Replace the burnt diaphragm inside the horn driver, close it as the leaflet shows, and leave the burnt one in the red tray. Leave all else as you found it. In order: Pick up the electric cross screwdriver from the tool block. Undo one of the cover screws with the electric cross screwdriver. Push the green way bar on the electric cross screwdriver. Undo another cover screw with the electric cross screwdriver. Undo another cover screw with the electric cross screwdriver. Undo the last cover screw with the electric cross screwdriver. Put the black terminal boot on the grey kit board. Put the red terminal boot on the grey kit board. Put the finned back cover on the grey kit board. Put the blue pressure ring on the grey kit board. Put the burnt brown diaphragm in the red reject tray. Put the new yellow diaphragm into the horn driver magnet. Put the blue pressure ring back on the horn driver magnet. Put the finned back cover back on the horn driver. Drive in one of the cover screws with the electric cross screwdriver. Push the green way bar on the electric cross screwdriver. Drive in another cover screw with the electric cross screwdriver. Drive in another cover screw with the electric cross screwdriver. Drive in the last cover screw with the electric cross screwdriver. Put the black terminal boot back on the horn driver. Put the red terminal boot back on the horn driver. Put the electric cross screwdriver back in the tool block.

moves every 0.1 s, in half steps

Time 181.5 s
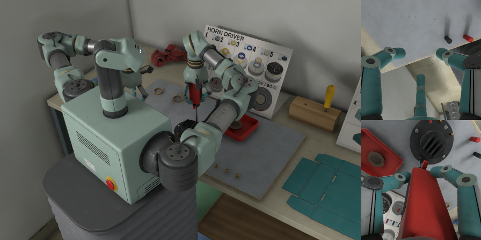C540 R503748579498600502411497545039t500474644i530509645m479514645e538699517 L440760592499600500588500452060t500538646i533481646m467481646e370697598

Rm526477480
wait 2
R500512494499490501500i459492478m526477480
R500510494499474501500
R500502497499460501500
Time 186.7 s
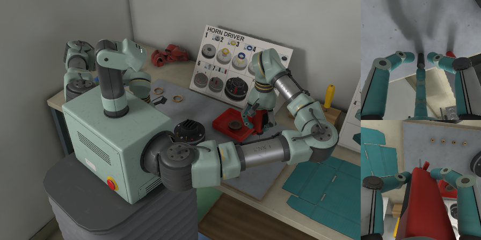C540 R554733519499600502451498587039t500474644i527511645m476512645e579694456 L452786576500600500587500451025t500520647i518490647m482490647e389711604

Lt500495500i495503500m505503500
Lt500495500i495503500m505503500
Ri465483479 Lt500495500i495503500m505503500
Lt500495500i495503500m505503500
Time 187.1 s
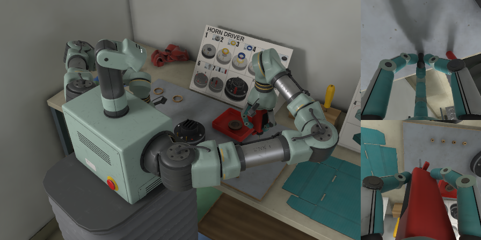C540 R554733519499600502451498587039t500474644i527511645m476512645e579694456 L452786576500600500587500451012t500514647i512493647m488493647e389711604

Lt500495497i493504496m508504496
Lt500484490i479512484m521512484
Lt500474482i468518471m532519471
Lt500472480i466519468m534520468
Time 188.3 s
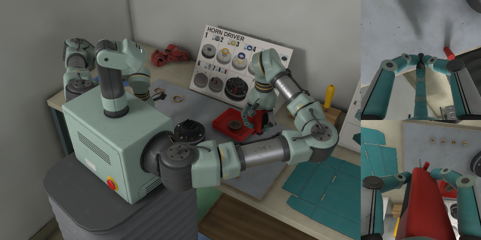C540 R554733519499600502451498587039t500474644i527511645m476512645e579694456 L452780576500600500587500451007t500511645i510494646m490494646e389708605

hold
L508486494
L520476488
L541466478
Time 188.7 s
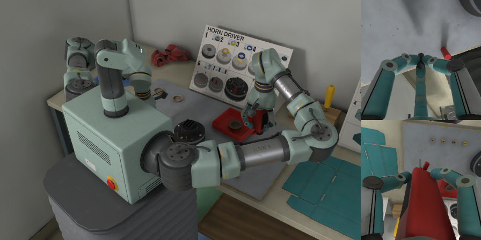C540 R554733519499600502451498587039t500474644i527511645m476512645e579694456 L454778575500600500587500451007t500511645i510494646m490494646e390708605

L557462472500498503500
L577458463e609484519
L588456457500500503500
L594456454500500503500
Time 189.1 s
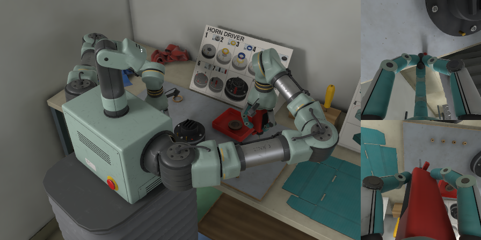C540 R554733520499600502451498587039t500474644i527511645m476512645e579694456 L467771569499600500588501452007t500511645i510494646m490494646e407706608

L591458454
L580462460
R497496497 L566468466499500501500
L548476476
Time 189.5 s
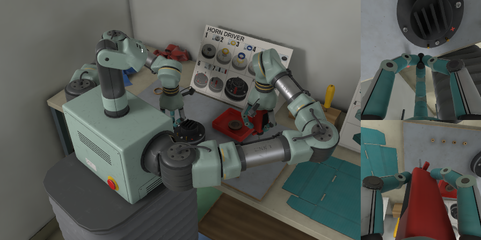C540 R555733519499600502451498587039t500474644i527511645m476512645e579694456 L480766563497600500588502452007t500511645i510495646m490494646e426703607

L531484482
L515490490
hold
hold
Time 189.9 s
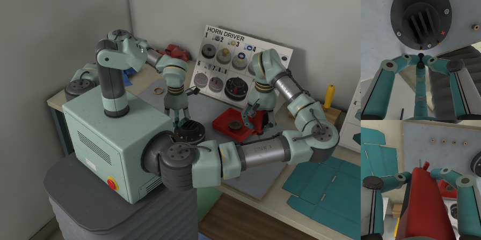C540 R554733519499600502451498587039t500474644i527511645m476512645e579694455 L484764561497600500588502452007t500511645i510495646m490494646e432702606

L499498499
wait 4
L497500500
L496500502
hold
hold
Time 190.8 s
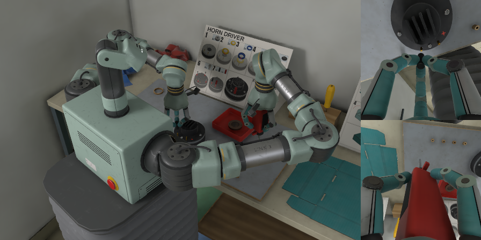C540 R554733519498600502451498587039t500474644i527511645m476512645e579694455 L483765562497600500588502452007t500511645i510495646m490494646e431702606

hold
L498504496501500501500
L498512496504500501500
L498518496t500474483i466518470
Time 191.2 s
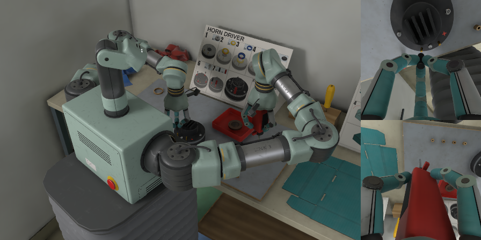C540 R554733519499600502451498587039t500474644i527511645m476512645e579694455 L483766561497600501588503452007t500511645i510494646m490494646e432703606

L500520497
L499518499
L499516499
L497514500
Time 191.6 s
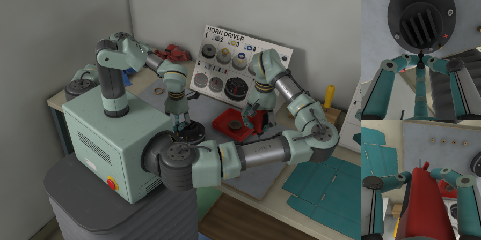C540 R554733519498600502451498587039t500474644i527511645m476512645e579694455 L484769561496600501588504452007t500511645i510494646m490494646e433705606

L499514499
L499514499
Ri465484479m534485478 L499516499
L499516499
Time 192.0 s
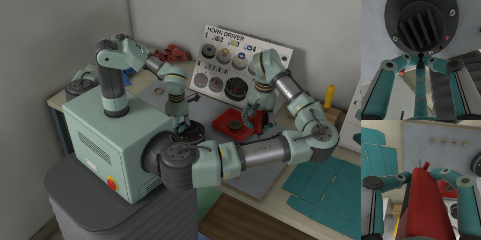C540 R554733519498600502451498587039t500474644i527511645m476512645e579694455 L484772561496600501588504452007t500511645i510494646m490494646e433707606

L497514500
L496514499
L496514499
hold
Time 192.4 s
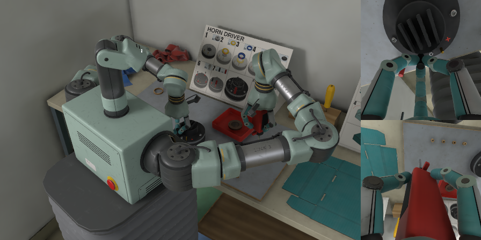C540 R554733519499600502451498587039t500474644i527511645m476512645e579694455 L484774561497600502587503452006t500511645i510494646m490494646e432708606

L497514500
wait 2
L496506499t500474482i467519470
L496500499
L496494499
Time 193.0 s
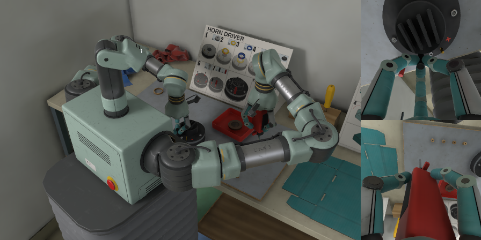C540 R554733519498600502451498587039t500474644i527511645m476512645e579694456 L484774561497600502587504452006t500511645i510494646m490494646e433708606

L497490500
hold
hold
hold
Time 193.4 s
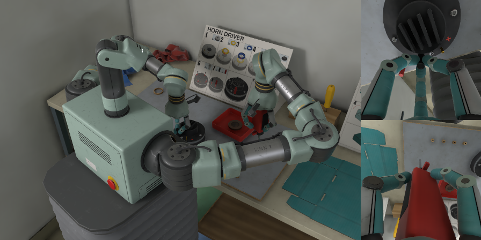C540 R554733519498600502451498587039t500474644i527511645m476512645e579694455 L483774561497600501587504452007t500511645i510494646m490494646e432707606

L499494499
L499496499t500479487i473515479m527516479
Lt500493496i490506494m510506494
Lt500501500i501500500m499500500
Lt500502500i502499500m499499500
L499498499t500503500i502499500m498499500
Lt500503499i503498499m497498499
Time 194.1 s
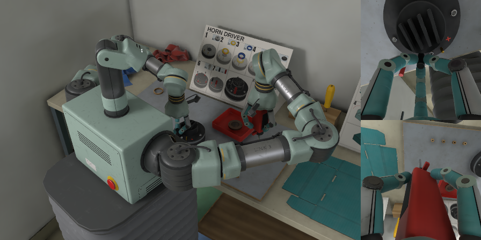C540 R554733519499600502451498587039t500474644i527511645m476512645e579694455 L484773561497600501588504452013t500514646i512493646m488493647e433707606

Lt500507500i506497500m493496499
Lt500505501i505497500m494497500
Lt500504501
hold
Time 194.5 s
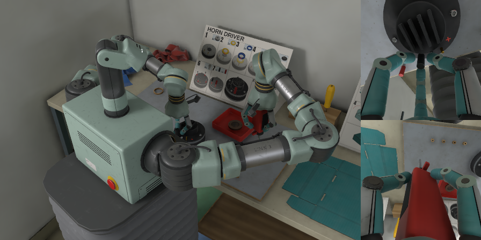C540 R554733519498600502451498587039t500474644i527511645m476512645e579694455 L484773561497600501588504452026t500521646i518490646m481489646e433707606

L497496497
L497484497
L496468499
L494452500500494500500
L489448500500488500500
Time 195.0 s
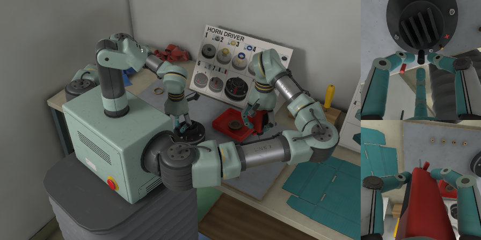C540 R554733519498600502451498587039t500474644i527511645m476512645e579694455 L483769561497600501588504452026t500521646i518490646m481489646e432705606

L472462501500476500500
L458482504500468497500
L446502504500460497500
L444512504500458497500
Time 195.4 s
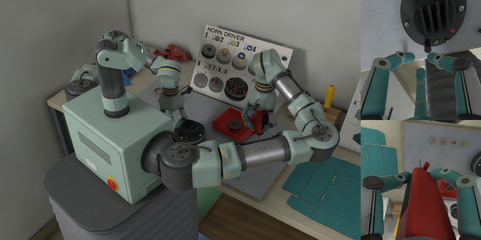C540 R555733519498600502451498587039t500474644i527511645m476512645e579694455 L478765562497600501595503468026t500521646i518490646m481489646e426704607

L444516504501456499500
L446520504500456500500
L448522505500456497500
L449526504500456497500
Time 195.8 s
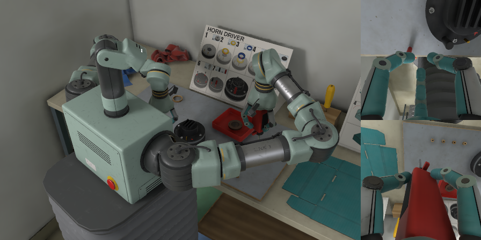C540 R554733519498600502451498587039t500474644i527511645m476512645e579694455 L467769563499600500600501497026t500521646i518490646m481489646e413709608

L452528504500458497500
L456532502501460499500
L468532502500464500500
L477532500500470500500
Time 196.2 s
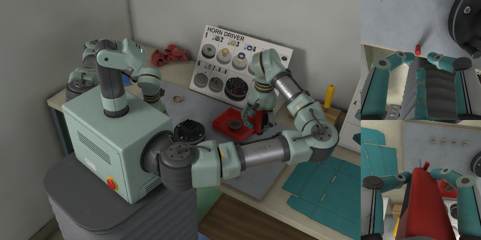C540 R554733519499600502451498587039t500474644i527511645m476512645e579694455 L461774564499600500598501518026t500521646i518490646m481489646e407713607

L487526499500476500500i501499500
L493518499501484499500
Rt499522490m535486478
L497502497500496500500
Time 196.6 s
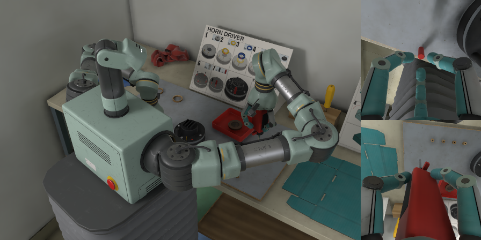C540 R554733519498600502451498587039t500474644i527511645m476512645e579694456 L460778564500600500596500529027t500521646i519489646m481489646e404716606

hold
hold
hold
L500512500
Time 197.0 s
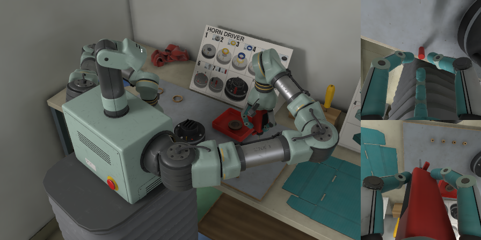C540 R554733519499600502451498587039t500474644i527511645m476512645e579694456 L460779564499600500596501530027t500521646i519489646m481489646e404716606

L500526500
L500534500
L499532499
L499524499
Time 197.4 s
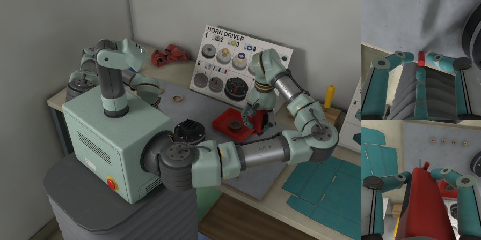C540 R554733519499600502451498587039t500474644i527511645m476512645e579694456 L460784564499600500596501530027t500521646i519489646m481489646e404719605

L499514499
hold
hold
hold
Lt500496500i497502500m504502500
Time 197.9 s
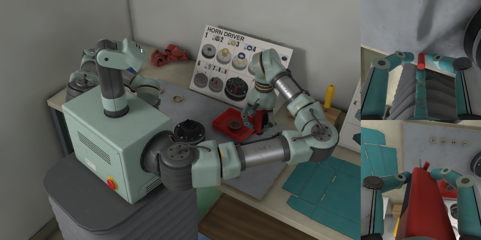C540 R554733519499600502451498587039t500474644i527511645m476512645e579694456 L460786564499600500596501529027t500521646i519489646m481489646e404720605

hold
Lt500496500i497502500m504502500
Lt500496500i496502500m504502500
Lt500496500m504502500
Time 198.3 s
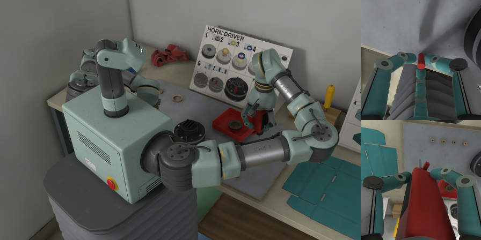C540 R554733519499600502451498587039t500474644i527511645m476512645e579694456 L460786564499600500596501530016t500515646i515491646m486492647e404720605

Lt500496500i496502500m504503500
Lt500496500i496502500m504503500
Lt500501500i496502500m500501500
Lt500501500i498501500
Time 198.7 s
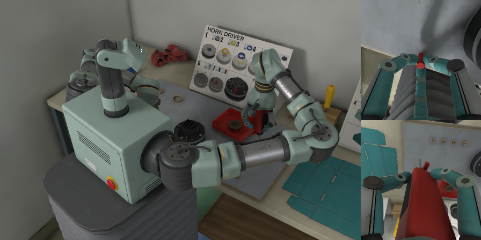C540 R554733519499600502451498587039t500474644i527511645m476512645e579694456 L460786564499600500596501530012t500514647i511493647m488493647e404720605

Lt500488494i487508492m515509491
Lt500478488i476514481m528515480
Lt500478488i476514481m527515480
L500492497t500480488
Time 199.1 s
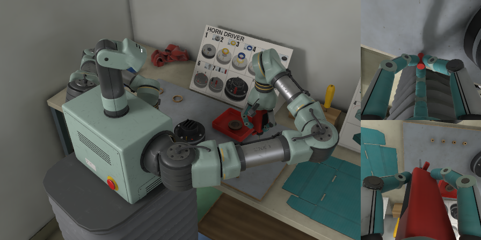C540 R554733519499600502451498587039t500474644i527511645m476512645e579694456 L460786564499600500596501530007t500512646i510494645m490494646e404720605

L500484497
L500474497
L499468499
L499470499
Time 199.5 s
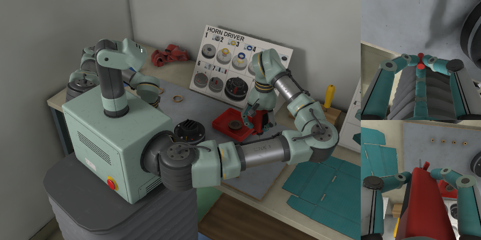C540 R554733519499600502451498587039t500474644i527511645m476512645e579694456 L460782564500600500596500529007t500512646i510494645m490494646e404719606

L499478499
hold
hold
hold
L500480497
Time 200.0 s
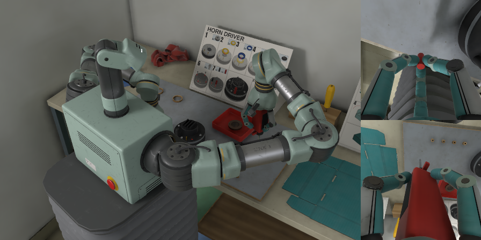C540 R554733519499600502451498587039t500474644i527511645m476512645e579694456 L460780564499600500596501530007t500512646i510494645m490494646e404717606

L503460497499500499500
L513434495
L525418491
L555416483499500499500
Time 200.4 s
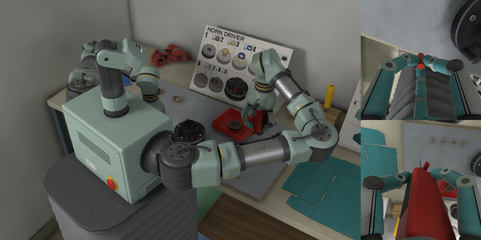C540 R554733519499600502451498587039t500474644i527511645m476512645e579694456 L462771564500600499596500530007t500512646i510494645m490494646e407713607

L582426476497500500500
L605450468
L614474465497500500500
L607494467497500500500
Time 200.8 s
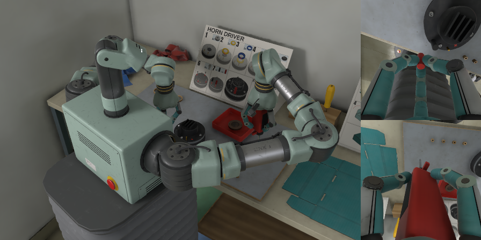C540 R554733519499600502451498587039t500474644i527511645m476512645e579694456 L478762559500600498596501529007t500512646i509494645m490494646e426709607

L590504473
L563512480
L539516488
L518512493
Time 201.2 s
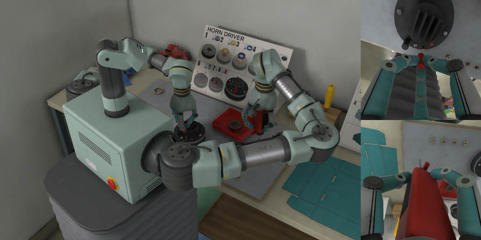C540 R555733519498600502451498587039t500474644i527511645m476512645e579694456 L491764555500600497596501529007t500512646i509494645m490494646e439710604

L506504497499500499500
hold
Lt500480488i477513483m527515480
hold
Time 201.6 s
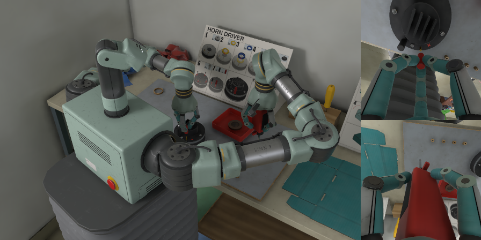C540 R554733519498600502451498587039t500474644i527511645m476512645e579694455 L492764555500600496596501529007t500511646i509494645m490494646e439711603

hold
L497506497
L497514497
L499520499
L499520499
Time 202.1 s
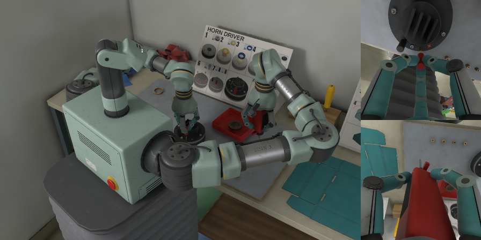C540 R554733519498600502451498587039t500474644i527511645m476512645e579694455 L492766555500600496596501529007t500511646i509494645m490494646e439712603

L499518499
L499516499
L499516499
Rt499522489i466483479m536486477 L497514500
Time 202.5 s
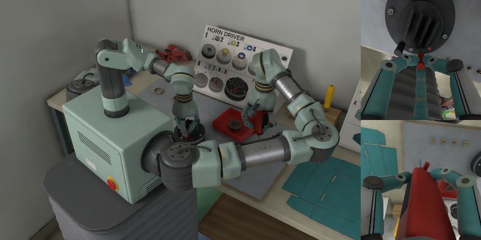C540 R554733519498600502451498587039t500474644i527511645m476512645e579694455 L492770555500600496596501529007t500511646i509494645m490494646e439714603

Rt499522489 L497514500
Rt499522490 L499514499
L499516499
L499516499
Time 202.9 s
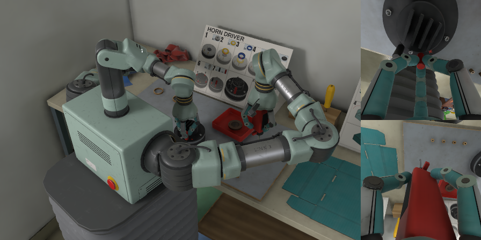C540 R554733519498600502451498587039t500474644i528511645m476513645e579694455 L492773555500600496596501529007t500511646i510494645m490494646e439716603

L499514499
L497514497t500479487i476514482m528516478
L497516497t500476484i473515478m531518474
L497516500500500500500t500474482i470517475m534519470
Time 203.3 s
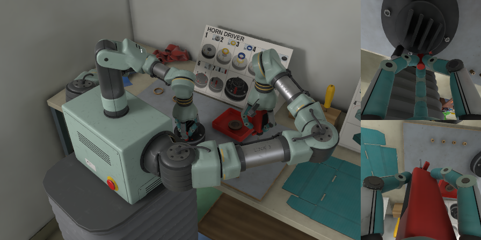C540 R554733519499600502451498587039t500474644i528511645m476513645e579694455 L492773555500600497596501529007t500511645i509494645m490494646e439716603

L497516500t500473481i469519471m534520469
hold
hold
L496508499
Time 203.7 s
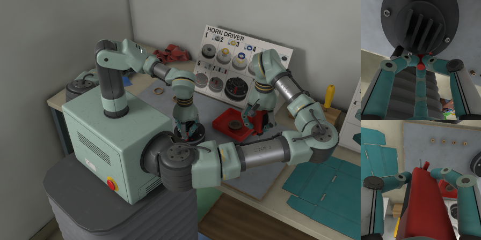C540 R554733519498600502451498587039t500474644i528511645m476513645e579694456 L492774555500600497596501529006t500511645i509494645m490494646e439716602

L496498499
L496494499
L496490499
L496488499
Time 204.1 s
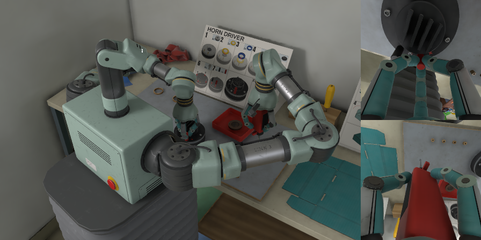C540 R555733519498600502451498587039t500474644i528511645m476513645e579694456 L492774555500600497596501529006t500511645i509494645m490494646e439716603

Rt499521490i465484479m535484477 Lt500476484i472517476m532518473
Lt500473482i469518472m534520469
hold
Lt500473481
Lm534519469
L499492499
L499496499
L499498499t500485492i482510488m520511487
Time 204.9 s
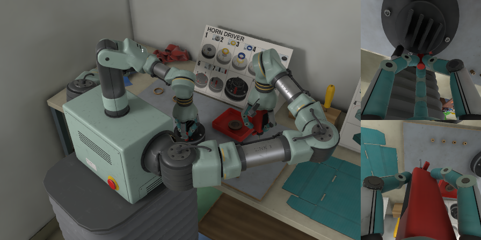C540 R555733519498600502451498587039t500474644i528511645m476513645e579694455 L492774555500600497596501529007t500511645i509494645m490494646e439716603

Lt500501500i500501500m500501500
Lt500502500i501499500m499500500
Lt500502500i502499500m498499500
Lt500503499i503498499m497499499
Lt500506500i506496500m494496499
